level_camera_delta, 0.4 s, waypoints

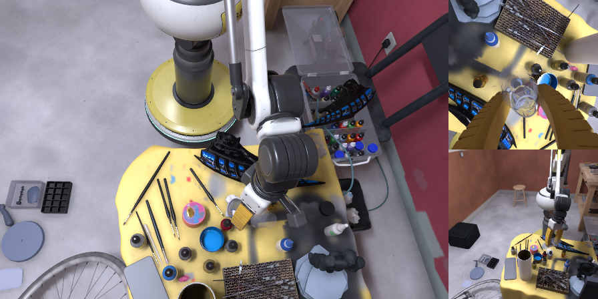R 117 708 140, -8 99 -15, -70 -16 -70, 44. Camera 1572, 8 92 38, 100 -9 0

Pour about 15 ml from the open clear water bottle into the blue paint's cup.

R407515492515488527494
